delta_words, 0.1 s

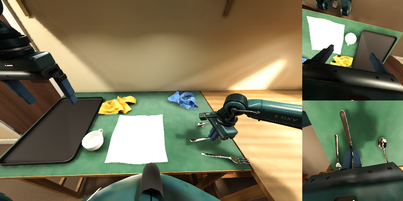R 290 449 266, 0 100 0, -9 0 100, 6. L -282 185 227, 0 100 0, -100 0 0, 110. Base. Head 0 40. Camera 1311, 0 64 77, 100 0 0

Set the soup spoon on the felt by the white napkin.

R left 8 up 1 away 2 ccw 3 close 6 L right 0
